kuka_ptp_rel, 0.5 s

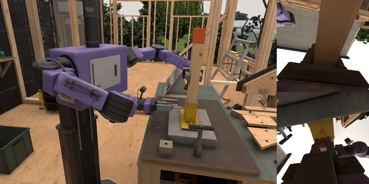R joints 77 -6 62 111 -154 -127 -25, 382 162 129, 92 38 0, -38 92 0, 22. L joints 132 87 39 122 20 -41 -95, 480 184 285, 38 -92 1, 92 38 0, 42. Torso joints 774. Base. Camera 703 -625 504, -51 79 -34, 84 54 1

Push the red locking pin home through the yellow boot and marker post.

R: PTP_REL {A1 2.87, A2 -1.26, A3 -0.86, A4 -1.75, A5 1.76, A6 2.09, A7 1.45}
R: GRIP(0.2)
L: PTP_REL {A1 -0.04, A2 -0.10, A3 0.00, A4 -0.14, A5 0.16, A6 -0.10, A7 -0.04}
L: GRIP(32.4)
